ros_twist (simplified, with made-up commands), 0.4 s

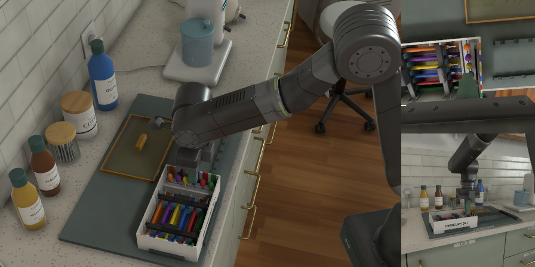R 526 -218 74, 0 0 -100, -44 -90 0, 0. Base. Camera 664 570 1007, -14 -70 -70, -98 19 0

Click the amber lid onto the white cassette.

twist: {linear: {x: 0.000, y: -0.002, z: 0.032}, angular: {x: 0.00, y: 0.00, z: 0.00}}
gripper: {position: 0.000}
cmd_vel: {linear: {x: 0.000, y: 0.000}, angular: {z: 0.000}}
